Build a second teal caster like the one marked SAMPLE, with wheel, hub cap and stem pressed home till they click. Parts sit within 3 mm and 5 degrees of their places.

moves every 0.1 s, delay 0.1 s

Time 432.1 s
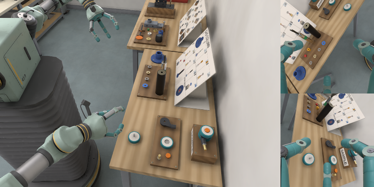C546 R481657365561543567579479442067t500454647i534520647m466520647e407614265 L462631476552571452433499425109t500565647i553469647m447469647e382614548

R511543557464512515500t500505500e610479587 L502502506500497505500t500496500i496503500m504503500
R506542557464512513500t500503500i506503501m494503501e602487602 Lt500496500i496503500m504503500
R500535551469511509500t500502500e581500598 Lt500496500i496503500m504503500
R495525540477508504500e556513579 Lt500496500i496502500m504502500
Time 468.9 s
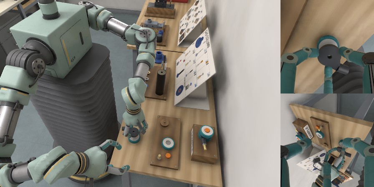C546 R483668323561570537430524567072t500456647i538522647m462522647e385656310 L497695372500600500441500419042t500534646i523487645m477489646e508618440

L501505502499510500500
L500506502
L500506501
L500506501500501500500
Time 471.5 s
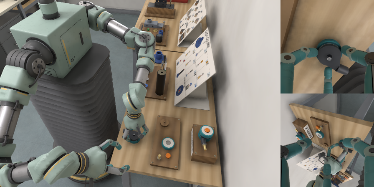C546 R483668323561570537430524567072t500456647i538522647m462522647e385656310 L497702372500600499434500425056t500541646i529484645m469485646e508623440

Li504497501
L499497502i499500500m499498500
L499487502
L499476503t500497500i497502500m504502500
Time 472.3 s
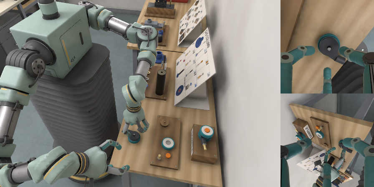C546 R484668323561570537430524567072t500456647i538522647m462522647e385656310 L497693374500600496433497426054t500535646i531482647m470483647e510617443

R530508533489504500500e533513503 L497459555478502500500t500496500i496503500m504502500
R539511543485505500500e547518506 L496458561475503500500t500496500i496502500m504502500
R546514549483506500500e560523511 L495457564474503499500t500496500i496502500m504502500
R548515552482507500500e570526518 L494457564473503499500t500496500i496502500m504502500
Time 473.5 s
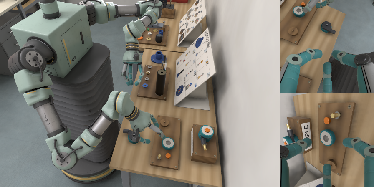C546 R521685362561579490440554559072t500456647i538522647m462522647e434675332 L494661418500577436428455447022t500520646i517490647m484491647e520618519

Lt500496501i495502500m505503500
Lt500496501i495503500m505503500
Lt500495500i495503500m505503500
Lt500494500i495503500m505503500
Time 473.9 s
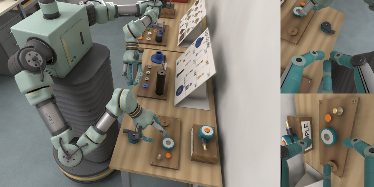C546 R523686363561578488441555558072t500456647i538522647m462522647e438676336 L493661418499577436428455447010t500515647i512493647m490494647e520618520

Lt500494500i495503500m505503500
Lt500495500i495503500m504503500
R499498500 L499499499t500494499i495503499
R499498499 Lt500492496i490506494m511506494
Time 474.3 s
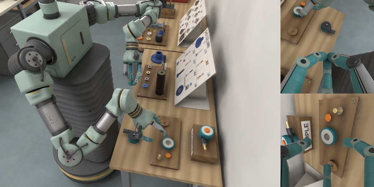C546 R523686363561578488441555558072t500456647i538522647m462522647e438676336 L494661418499577436428455447000t500509647i507496648m494496648e520618520

L499499499t500495497i493504496m508504495
Lt500495498m507504496
Lt500495498
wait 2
R504502499501500506500
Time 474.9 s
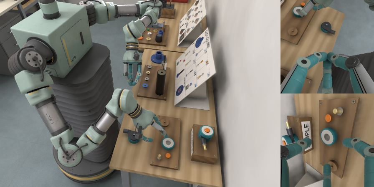C546 R523686363561578488441555558072t500456647i538522647m462522647e438676336 L494661417499577436428455447000t500508647i507496647m494497648e520618520

R510506498502500514500 L499499500
R517510497505500523500 Li494503496
R522513496506500529500
R525514495507500533500 Lt500496497
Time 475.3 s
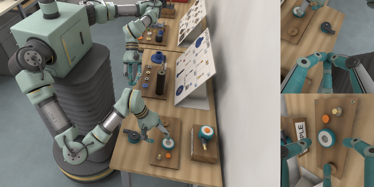C546 R526689362548587490433544560072t500456647i538522647m462522647e443673337 L494661417499577436428455447000t500508647i507496647m494497648e520618520

R526515495507500534500 Li495503497m506503496
R524514495507500532500e554462525 Lt500496498
R520514496506500528500
R512516497505500519500
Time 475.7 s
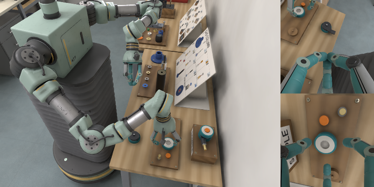C546 R533694361514599497422513562072t500456647i538522647m462522647e460661341 L494661417499577436428455447000t500508647i507496647m494497647e520618520

R506519498503500511500 Lt500496498
R501518499
R499515500t500504500i496498500m504498500 Lm506503497
R499509500t500505500i495497500m505498500
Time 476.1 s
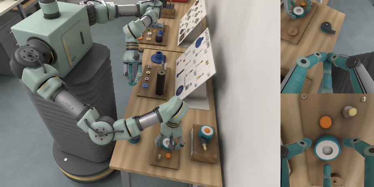C546 R536700361500600500421500562072t500456647i538522647m462522647e468657348 L494661417499577436428455447000t500508647i507496647m494496647e520618520

Rt500505500m505498500
Rt500505500i495497500m505497500
Rt500505500i495497500m505497500
Rt500506500i495497500m505497500
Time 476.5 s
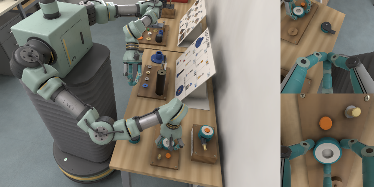C546 R536702361500600500421500562058t500463647i532519647m468519647e468658349 L494661417499577436428455447000t500508647i507496647m494496647e520618520

Rt500501500i499499500m501499500
Rt500513496i483490494m516490494
Rt500525490i468482484m531482484
Rt500534484i459477474m540477474
R498496500
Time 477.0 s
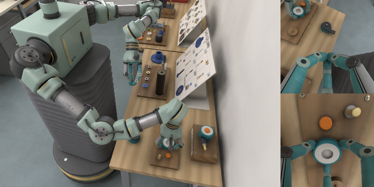C546 R536702361500600500421500562052t500466646i530517647m470517646e468658349 L494661417499577436428455447000t500508647i507496647m494496647e520618520

R498485500t500531485
R497473500 Lt500497498
R494464502m540478475
R486462504e500476478
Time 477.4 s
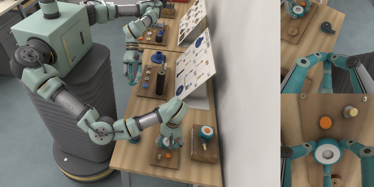C546 R536699361500600500421500562051t500468645i529517646m470517646e468656348 L494661417499577436428455447000t500508647i507496647m494496647e520618520

R470467508500499500500e490477466 Li496503497
R454475512e479477456
R439487515500498501500e471485455
R432497517500498501500
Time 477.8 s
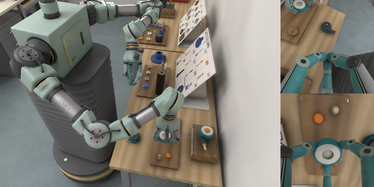C546 R529689363501600499421501561051t500468645i529517646m470517646e465649338 L494661417499577436428455447000t500508647i507497647m494497647e520618520

R430507518501497502500 Lm505502497
R433513518501497502500
R442515516t500530486i460477474m541479475
R454514513
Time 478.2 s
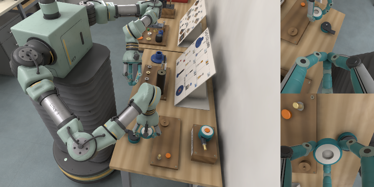C546 R509690367501600499419501559051t500468645i529517646m470517646e455648326 L494661417499577436428455447000t500508647i507497647m494497647e520618520

R470509509
hold
hold
R497500501
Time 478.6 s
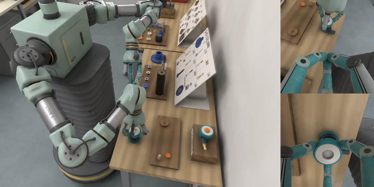C546 R497693370500600499419500558051t500468645i530517646m471518646e449650322 L494661417499577436428455447000t500508646i507497647m494496647e520618520

R498499501500499500500i459479474m540478475
hold
hold
R499499500
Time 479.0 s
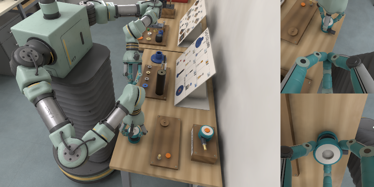C546 R496694370500600500419500558051t500468645i529517646m471518646e449650322 L494661417499577436428455447000t500508646i507497647m494496647e520618520

R500501500e499507504
R500503499
R500505500
R499506500
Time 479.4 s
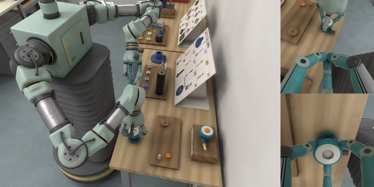C546 R497695370500600500418500558051t500468645i529517646m471517646e448651322 L494661417499577436428455447000t500508646i507497647m494496647e520618520

R499506501
R499507500
R499506500
R499506500
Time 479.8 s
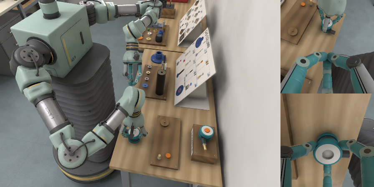C546 R497697370500600500418500558051t500468645i529517646m471517646e447654323 L494661417499577436428455447000t500508646i507497647m494496647e520618520

R499506501
R499507501
R499507501t500529487i459478473m541479475
R499507500
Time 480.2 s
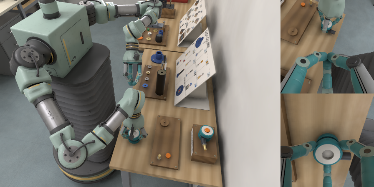C546 R497699370500600500418500558051t500468645i529517646m471518646e446655324 L494661417499577436428455447000t500508646i507497647m494496647e520618520

R499509500i459479474
R499511500
R499513500
R499515500t500530486i461477476m539477476
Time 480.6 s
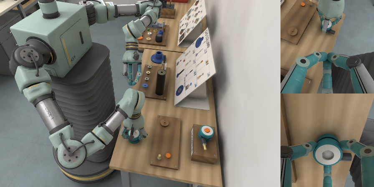C546 R497700370500600500418501558051t500468645i529518646m471518646e446656324 L493661417499577436428455447000t500508646i507497647m494496647e520618520

R499499500
Lt500497498
hold
hold
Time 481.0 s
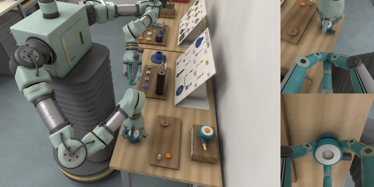C546 R497700370500600500418500558051t500468645i530517646m471518646e446656324 L494662417499577436428455447000t500508646i507497647m494497647e520618520

hold
hold
R495500501500493500500
R492500501500486500500
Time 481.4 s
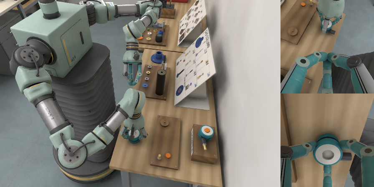C546 R497699370500600500418500558051t500468645i530517646m471517646e447656324 L494661417499577436428455447000t500508646i507497647m494497647e520618520

R489500502500480500500
R488500502500477500500
R488500502500476500500
R488500502500477500500e494509502
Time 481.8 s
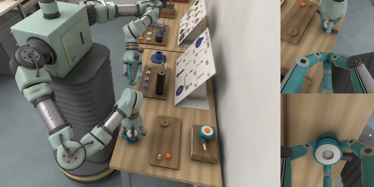C546 R494699371500600500408500540051t500468645i530517646m471517646e445656323 L494661417499577436428455447000t500508646i507497647m494497647e520618520

R491500502499483500500
hold
hold
hold
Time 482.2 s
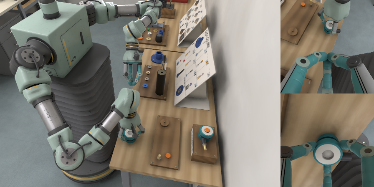C546 R492699371500600500403500524051t500468645i530517646m471517646e444658324 L494661417499577436428455447000t500508646i507497647m494497647e520618520

hold
Rt500522491i464480480m535479480
Rt500509500i482490496m517490496
Rt500483507i509506506m490506506
R499500500500500500500t500458503i531519504m468519504
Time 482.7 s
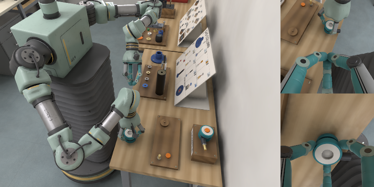C546 R492699371500600499403500523053t500466647i530517647m470517647e444658324 L494661417499577436428455447000t500508646i507497647m494497647e520618520

Ri536522500m463522500
Rt500472495i529517495m470517495
Rt500487496i516509495
Rt500493498
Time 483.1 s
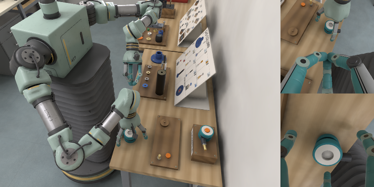C546 R492700371500600500403500523138t500423648i566538648m433538648e444658324 L494662417499577436428455447000t500508646i507497647m494497647e520618520

Rm497502499
Rt500498500
Lm504502497
R499493500t500510500i493496500m508495500
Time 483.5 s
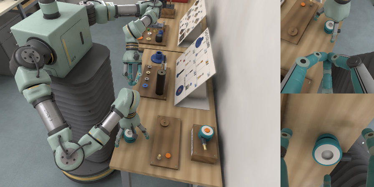C546 R492700371500600500403500523142t500417647i571541647m429541646e443658324 L494661417499577436428455447000t500508646i507497646m494497647e520618520

R499482500t500513500i490494500m511494500 Li496503498
R503472497499498497500i490494500m510494500
R511466492496496492500t500508499i491495499m509495499
R520466484493493486500t500506500i491495500m510494500 Lm505502498
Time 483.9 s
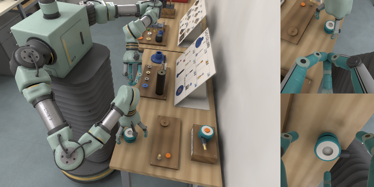C546 R492695371502600499402502522123t500430647i560534647m440534647e445655322 L494661417499577436428455447000t500508646i507497647m494496647e520618520

R529468477490490480500t500506500i490494500m510494500
R536474473488487476500t500506500i490494500m511494500e492506499
R539483471486486474500t500507500i490494500m510494500e485524506
R540493470486486473500t500508500i490494500m510494500
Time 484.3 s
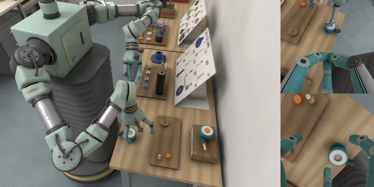C546 R504685362527596489404528507095t500440647i546527647m455526647e444653320 L494661417499577436428455447000t500508646i507497647m494496647e520618520

R538502470486487473500t500508500i490494497m510494496
R534507471487488475500t500509500i490494493m510494492
R528509474488490479500t500509500i492496493m506497494
R520506481490493484500t500509498i495498494m504498494
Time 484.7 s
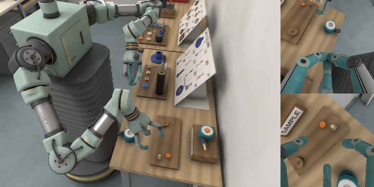C546 R516686355550585484414550492070t500449647i535520642m466519641e437664325 L494661417499577436428455447000t500508646i507497647m494496647e520618520

R512503489t500512493i497499496
Ri499499499m501499499
Rt500508501i491494496m509495496
Rt500499501i500500499m500500499
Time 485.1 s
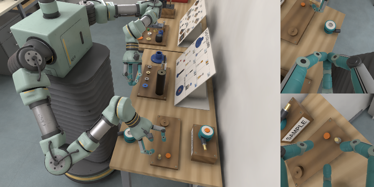C546 R520687351560578481420558484057t500462641i531518637m469518637e432669326 L494661417499577436428455447000t500508646i507497647m494496647e520618520

Rt500502495i501501500m499500500
R499499501t500509493i493496497m507496497
Rt500500497i502501501m498501501
R500499501500500501500t500499498i500500497m501500497
